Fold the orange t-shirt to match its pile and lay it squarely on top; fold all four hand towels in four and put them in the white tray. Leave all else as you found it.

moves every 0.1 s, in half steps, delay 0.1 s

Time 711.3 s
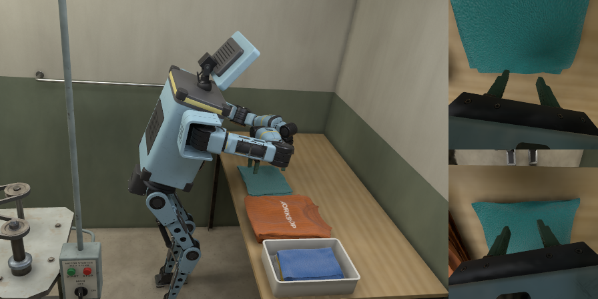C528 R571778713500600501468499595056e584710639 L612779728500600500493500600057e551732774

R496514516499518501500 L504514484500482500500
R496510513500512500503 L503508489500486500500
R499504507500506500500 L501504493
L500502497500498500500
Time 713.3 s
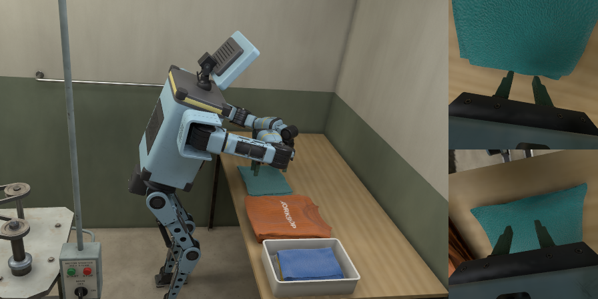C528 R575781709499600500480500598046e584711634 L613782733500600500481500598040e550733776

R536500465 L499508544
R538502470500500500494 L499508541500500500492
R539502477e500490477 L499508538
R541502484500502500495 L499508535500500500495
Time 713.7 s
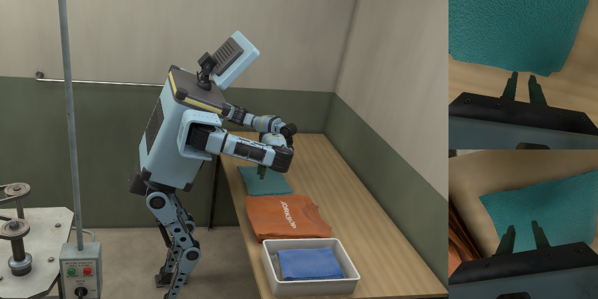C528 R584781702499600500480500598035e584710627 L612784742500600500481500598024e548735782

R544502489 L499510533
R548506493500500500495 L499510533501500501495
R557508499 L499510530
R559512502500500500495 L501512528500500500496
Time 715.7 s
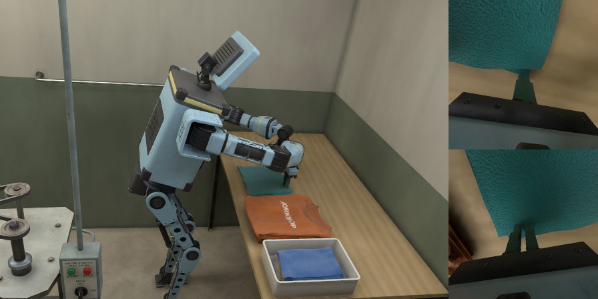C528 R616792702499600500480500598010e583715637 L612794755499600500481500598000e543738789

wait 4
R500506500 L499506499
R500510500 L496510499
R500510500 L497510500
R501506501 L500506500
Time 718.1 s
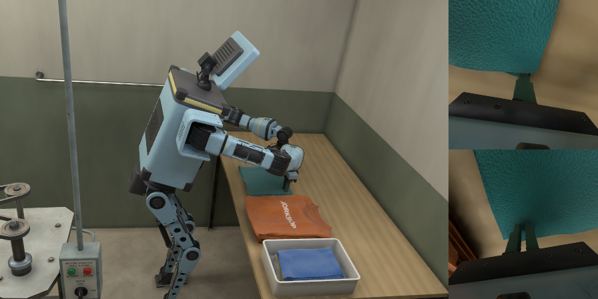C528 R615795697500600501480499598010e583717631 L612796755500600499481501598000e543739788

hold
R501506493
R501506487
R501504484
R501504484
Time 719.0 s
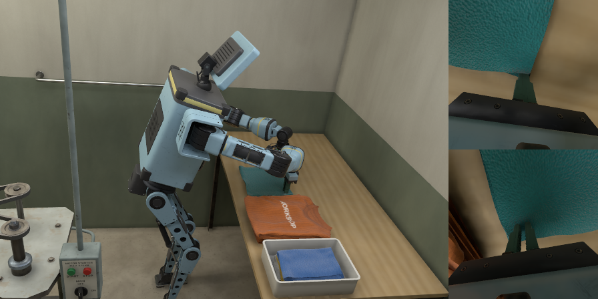C528 R616795694500600501480499598010e583717628 L612796755500600499481501598000e543739788

L500504503
R500506492
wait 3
R500504494
R500502494 L500502503
R500498494 L501498501
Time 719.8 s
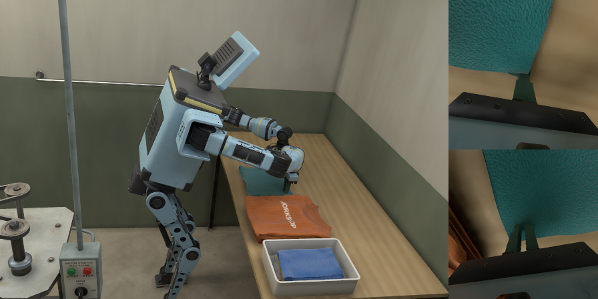C528 R615795693500600501480499598010e583717627 L612796755500600499481501598000e543739788

R500494494499500501503 L503494503
R499486496499500501503 L504486501
R493478499500500500504 L504480501501500499510
R482468499 L507472498501500499508
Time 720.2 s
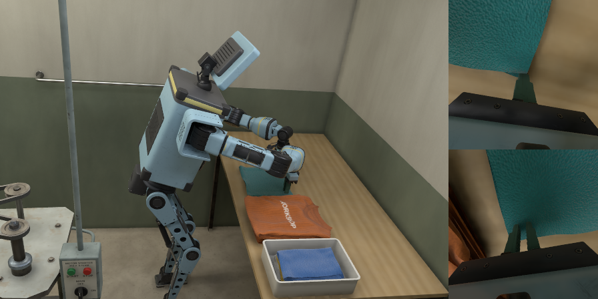C528 R615793692499600500480500598016e583715626 L612794755500600500481500598000e544738788

R470464496500500500506 L508468497500500500505
R460468495 L507468493
R453476497500500500505 L501474490500500500510
R445480497 L498478482
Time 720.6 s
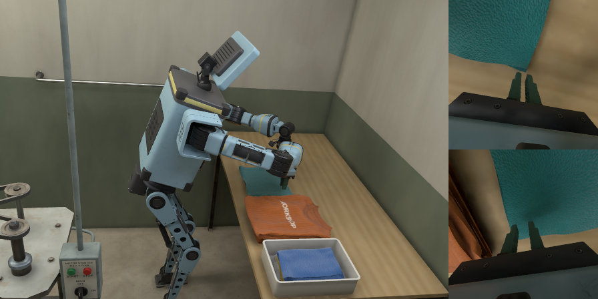C528 R608786692499600500480499598027e583712621 L614788754500600500481500598015e545736788

R436482500499500501506e500486483 L497480475500500500507
R431486500e498488487 L495482468
R429490501500500500506e498494490 L495482462499500501507
R434492505 L495486459
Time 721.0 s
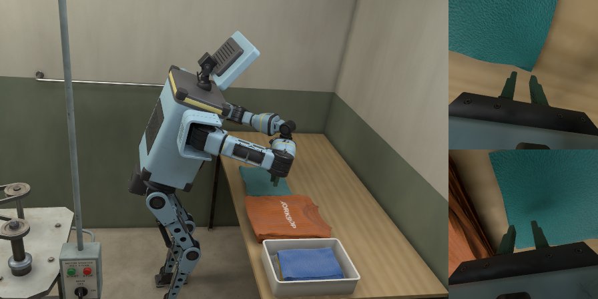C528 R594782692499600500480500598038e582710618 L613783748500600500481500598033e547734785

R439496508499500501505 L494494461501500501506
R452496515 L496496460
R458500521501500501505 L496498460500500500506
R462500528 L496500460
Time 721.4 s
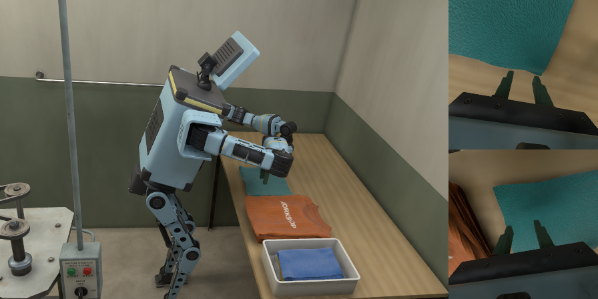C528 R582781695499600500480500598049e583711620 L612782740499600500481500598046e548735780

R464500535500500500504 L495500459500500500506
R467500540 L495502456
R470502546500500500503 L496502458500500500503
R477502544e504502548 L498500459
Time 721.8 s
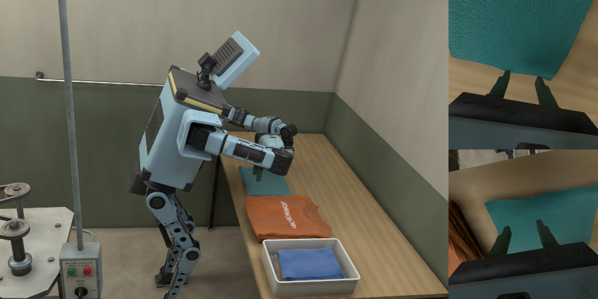C528 R575781703499600500480500598056e584713629 L611782731499600500481500598055e550735774

R481502540 L498500465500500500503
R486500534 L498500473
R491502527 L498500479
R495500514 L500500489
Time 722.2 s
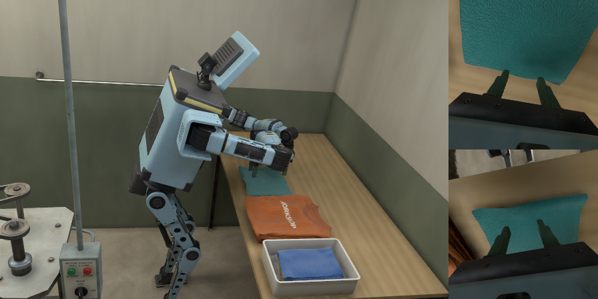C528 R571781711499600500480500598056e584713637 L611782724499600500481499598058e551735769

R499500504500500500503
hold
hold
hold
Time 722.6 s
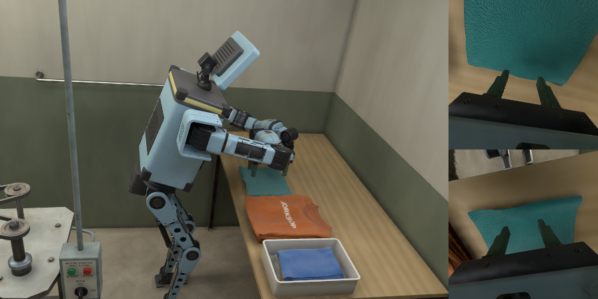C528 R570781712499600500480500598059e584714637 L611782723499600500481500598058e551735769

hold
R500510500 L499508499
R500520500 L499520499
R500528500 L499530499
R500532500 L500534497
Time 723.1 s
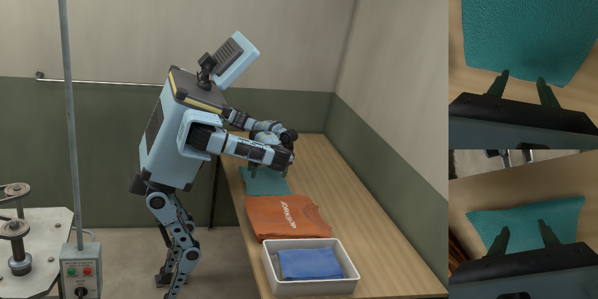C528 R571785712499600500480500598059e583716638 L611786723499600500481499598058e550736768

R500536500 L500536497e496508499
R500534500 L499534499e496508501
R499530501 L500528500e494508500
R499522501 L500524500e494508497
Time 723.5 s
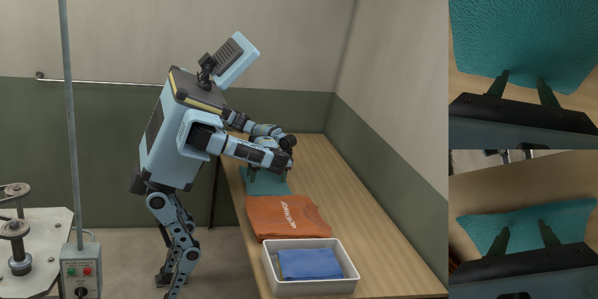C528 R570792712499600500480500598059e582720638 L610793722499600500481499598058e549738767

R500512500 L499514499e496504499
hold
hold
hold
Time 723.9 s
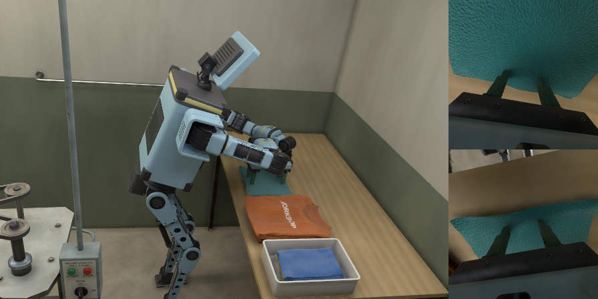C528 R570794712499600500480500598059e582721638 L610794722499600500481500598058e549738767

R500502500 L501502501
R500504500500500500497 L501504501
R499508499500500500509 L500508500
R500508500 L500510500
R500508500 L500510500
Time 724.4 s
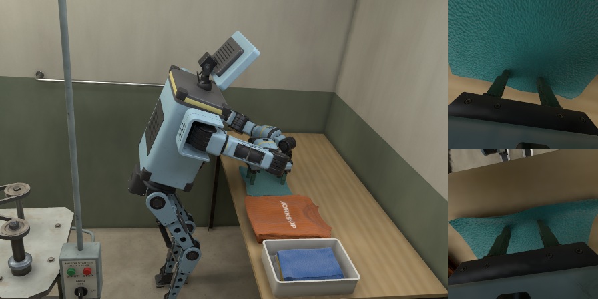C528 R570795712499600500480500598058e582721638 L610795722499600500481499598058e549739767

R500508500 L500510500
R500508500
hold
R500506500501500501493 L500508500499500499493
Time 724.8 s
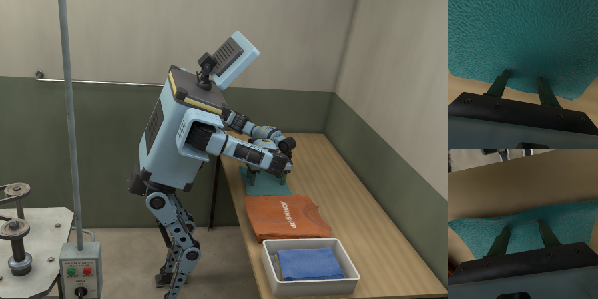C528 R570796712500600500480500598057e582721638 L610796722499600501481499598058e549739767

hold
hold
hold
R501506499499500501492 L500506500500500503492
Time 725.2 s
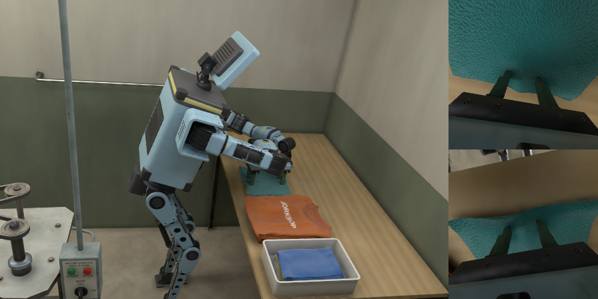C528 R570796712499600501480499598051e582722638 L610796722500600500481500598052e549739767

hold
R500506500500500500500 L500508500500500500500
hold
R501506499500500500492 L501506501500500500492
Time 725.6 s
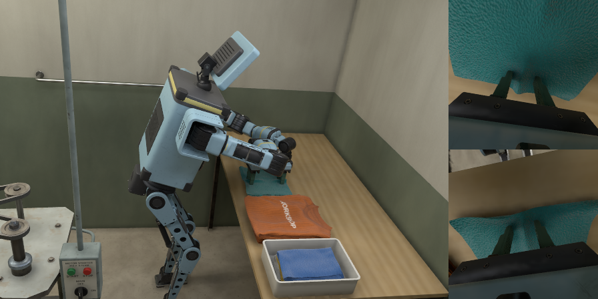C528 R570795712499600500480500598044e582722638 L610796722500600500481500598044e549739767

hold
R501508499 L501508501
hold
R501506499500500500492 L500508500500500500492
hold
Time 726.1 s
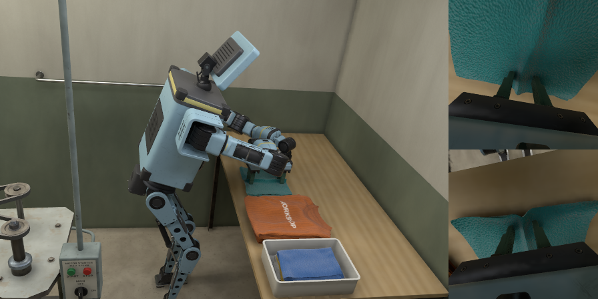C528 R570796712499600500480500598031e582722638 L610796722500600500481500598031e549739767

hold
hold
R501506499500500500492 L500508503499498501492
hold
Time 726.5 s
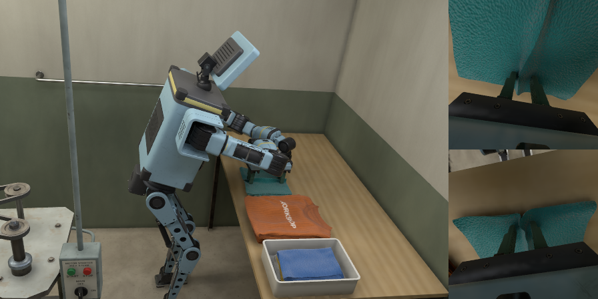C528 R570795712499600500480499598023e582722638 L610796722500600500481500598023e549739767

R500508500499500501490 L500508503500500500492
hold
R500506497500500500493 L500510500500500500491
hold
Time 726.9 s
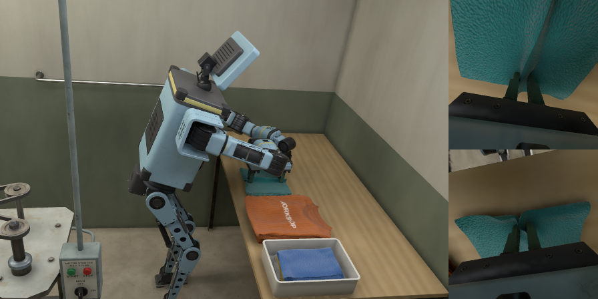C528 R570795712499600500480499598011e582722638 L610796722500600500481500598013e549739767

R500508497500500500495 L500508500500500500494
R500508497499500501495 L500508503500500500494
L500508503500500500494
L500510503500500503494
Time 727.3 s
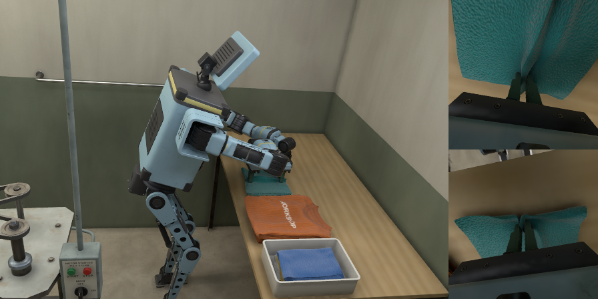C528 R570795712499600500480499598008e582722638 L610796722500600500481500598011e549739767

L500510503500500503495
L500508503
hold
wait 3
R500496500 L500498503
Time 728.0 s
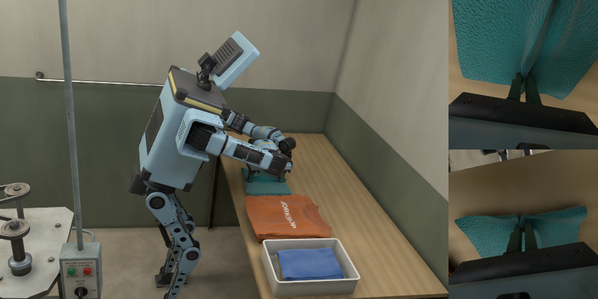C528 R570795712499600500480499598008e582722638 L610796722499600500481500598010e549739767

R500484500 L500484503
R500468500 L500470503
R500456500 L500456500
R500446500 L499446499
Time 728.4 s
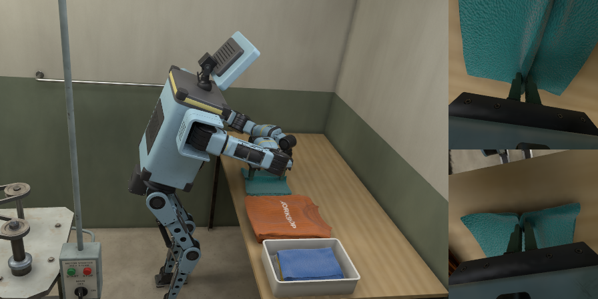C528 R571789712499600500480500598007e583719638 L610790722499600500481500598010e550737768

R500440500 L499438499
R500436500e508460500 L500434500
R500434500 L500434500
R500434500499500499500 L500434500
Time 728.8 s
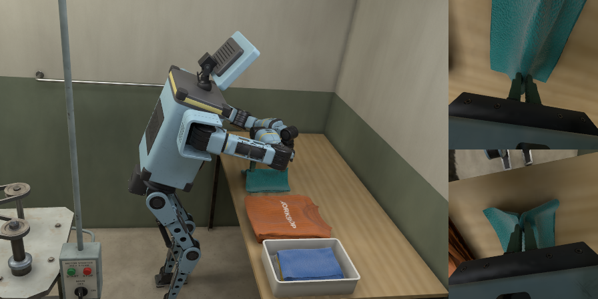C528 R571775712499600500480499598007e584711637 L610775722500600500481500598010e552732769

R500434500 L500434500
R500434500 L501434499e514460505
R500434500 L500434500e517446511
R500434500 L500434500e517438517
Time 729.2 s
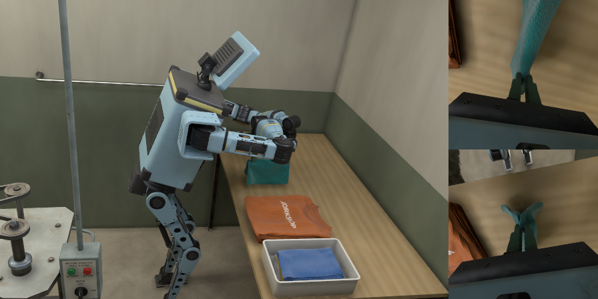C528 R570760712500600500480500598007e585703637 L611761722500600500481500598010e555724771

R499436501 L500436500e517436517
R500436500 L500438500e514434514
R500436500 L501436501e512432511
R500444500 L501442501501498501500e507438507
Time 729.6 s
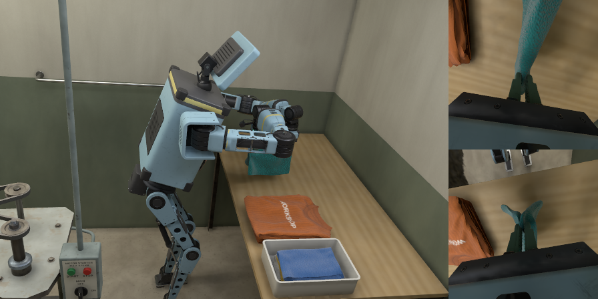C528 R570744713499600500480500598007e586695637 L611745722500600500481500598010e558709774

R500454500 L501454501e506450503
R500462500 L501462501e503460503
R500472500 L501472501e500470503
R499484501 L500484500
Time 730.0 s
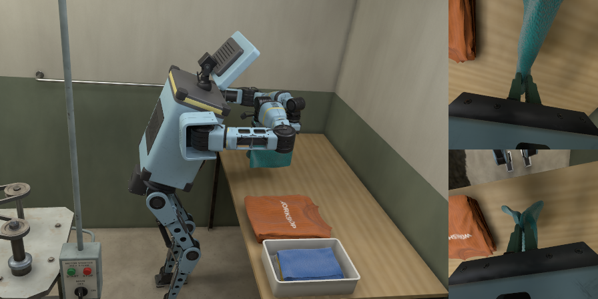C528 R570737713499600500480500598007e585690637 L611738722499600500481500598010e559700774

hold
hold
hold
hold
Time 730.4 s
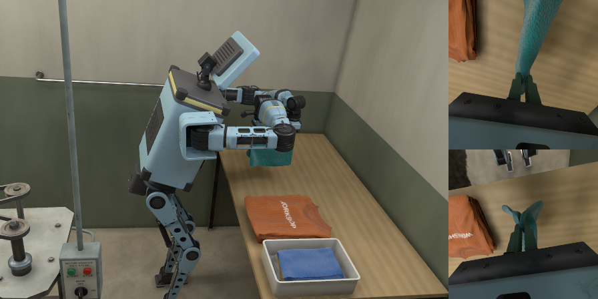C528 R570737713499600500480500598007e585690638 L611737722499600500481500598010e559700774

hold
hold
hold
hold
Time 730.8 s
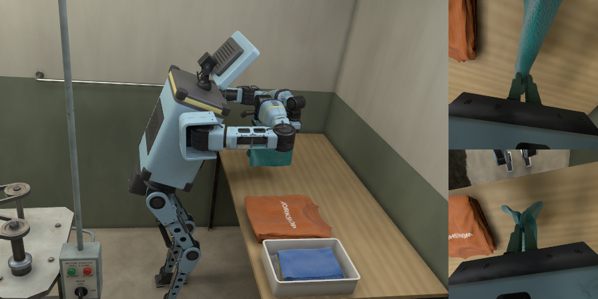C528 R570737713499600500480500598007e585690638 L611737722499600500481500598010e559700774

hold
hold
hold
hold
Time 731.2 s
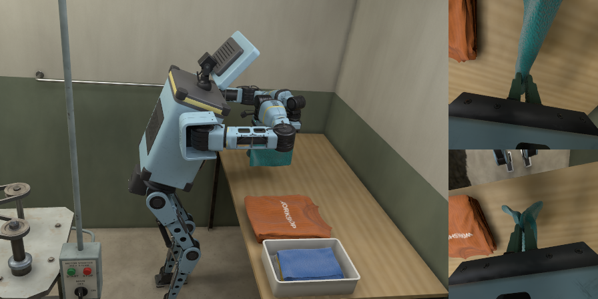C528 R570737713499600500480500598007e585690638 L611737722499600500481500598010e559700774

hold
hold
hold
hold
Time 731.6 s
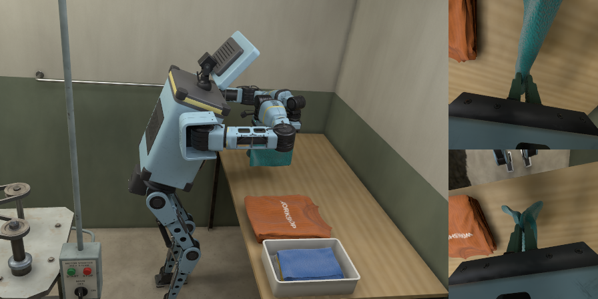C528 R570737713499600500480500598007e585690638 L611737722499600500481500598010e559700774

hold
hold
hold
hold
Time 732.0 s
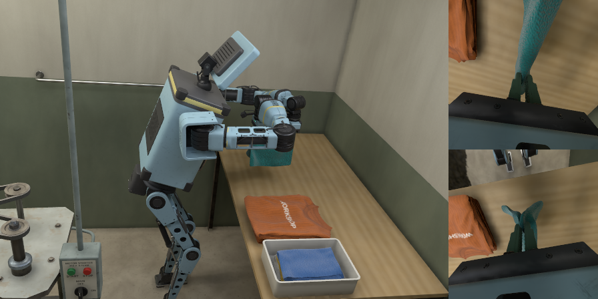C528 R570737713499600500480500598007e585690638 L611737722499600500481500598010e559700774

B500498500
B500496500
R500500497 B500493500
B500490500
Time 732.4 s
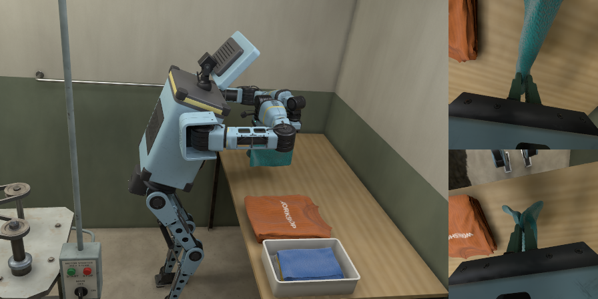C528 R570737711499600500480500598007e586690636 L611737720499600500481500598010e559700773

B500488500
B500486500
B500484500
B500482500
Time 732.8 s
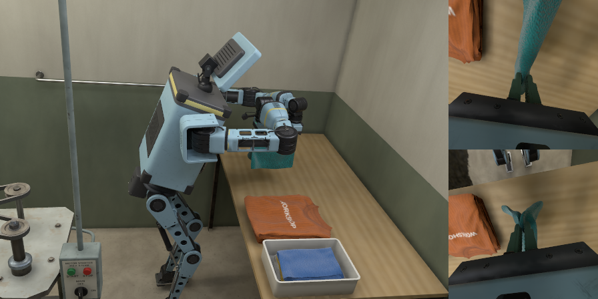C528 R572737705499600500480500598007e587690630 L612737714499600500481500598010e560700767

B500479500
B500477500
B500475500
B500474500
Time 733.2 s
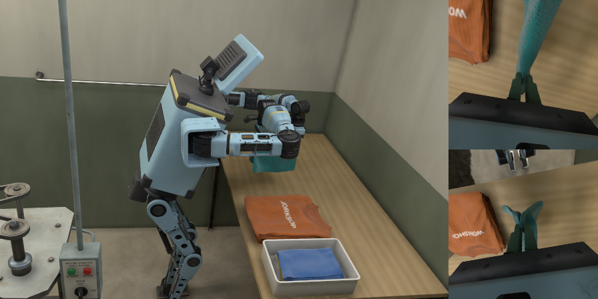C528 R574737694499600500480500598007e589690620 L615737703499600500481500598010e562700757

B500472500
B500470500
B500468500
B500467500
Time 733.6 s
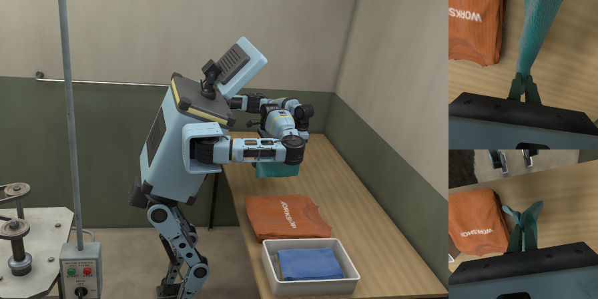C528 R576737683499600500480500598007e591690608 L617737692499600500481500598010e565700745

B500466500
B500464500
B501463500
B501462500
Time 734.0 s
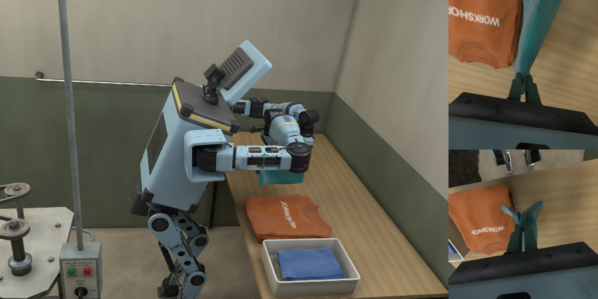C528 R579737668499600500480500598007e595690593 L620737677499600500481500598010e568700730

B500461500
B500461500
B500461500
B500460500
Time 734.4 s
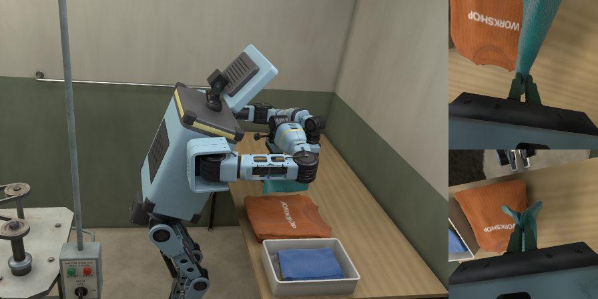C528 R583737651499600500480500598007e598690576 L624737660499600500481500598010e572700713

B500459500
B500459500
B500460500
B500460500
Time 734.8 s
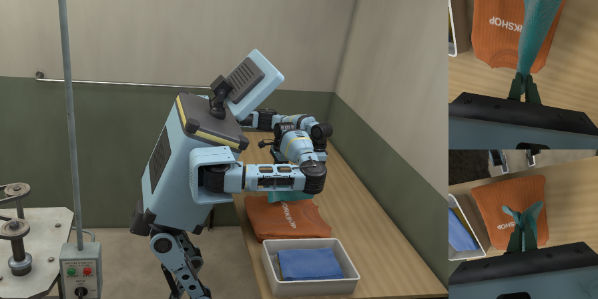C528 R587737634499600500480500598007e602690559 L627737643499600500481500598010e575700696

B500460500
B500461500
B500461500
B500462500
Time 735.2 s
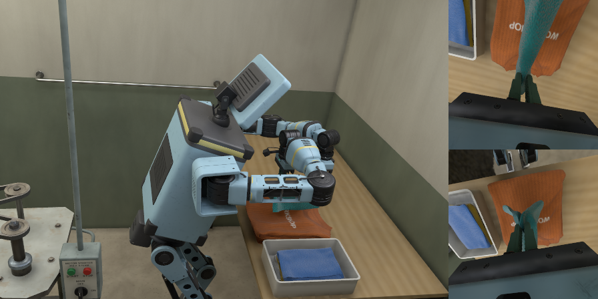C528 R590737617499600500480500598007e605690542 L631737626499600500481500598010e579700679

B500463500
B500464500
B500465500
B500467500
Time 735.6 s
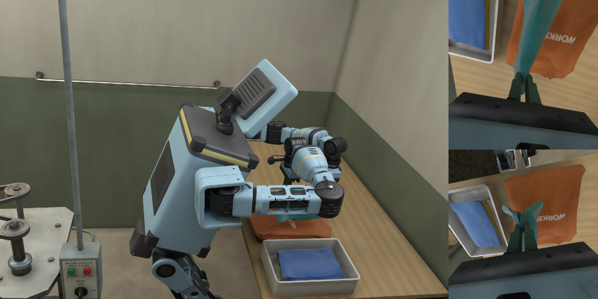C528 R593737602499600500480500598007e608690527 L634737611499600500481500598010e582700664

B500468500
B500470500
B500471500
B500473500
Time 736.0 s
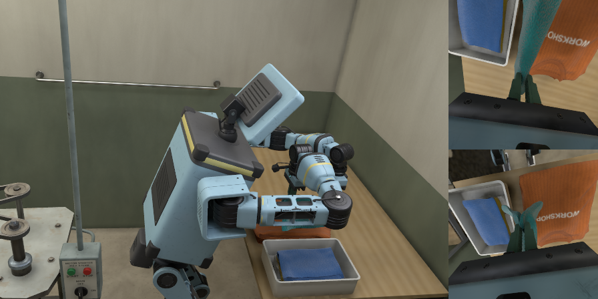C528 R596737589499600500480500598007e611690514 L637737598499600500481500598010e585700651

B500475500
B500477500
B500479500
B500481500
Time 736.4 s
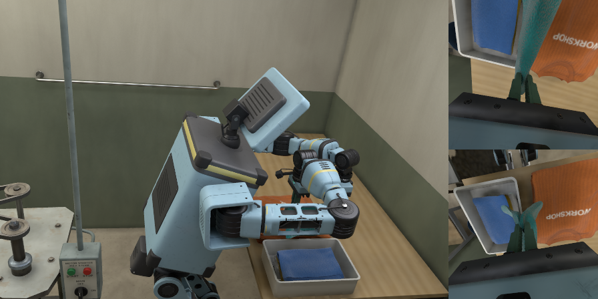C528 R598737579499600500480500598007e613690504 L639737588499600500481500598010e587700641

B500483500
B500486501
B500488500
B500490500
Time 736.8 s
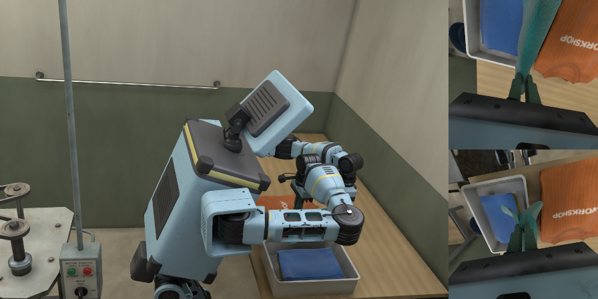C528 R599737573499600500480500598007e614690497 L640737582499600500481500598010e588700634

B500492500
B500495500
hold
hold
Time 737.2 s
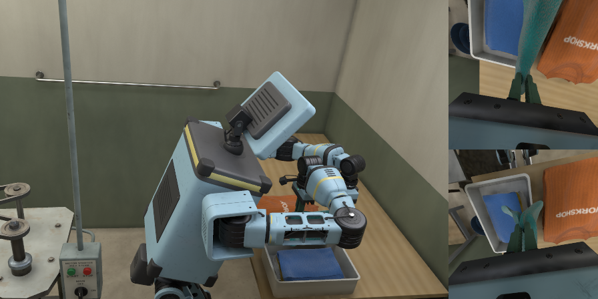C528 R600737570499600500480500598007e615690495 L640737579499600500481500598010e588700632

hold
hold
hold
hold
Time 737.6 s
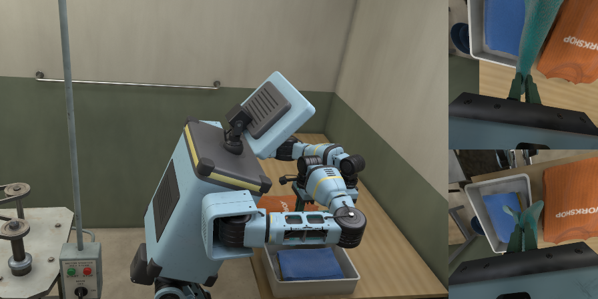C528 R600737570499600500480500598007e615690495 L640737579499600500481500598010e588700632

hold
hold
hold
hold
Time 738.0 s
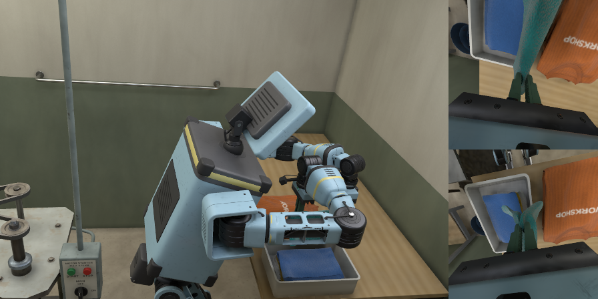C528 R600737570499600500480500598007e615690495 L640737579499600500481500598010e588700632

hold
hold
hold
hold
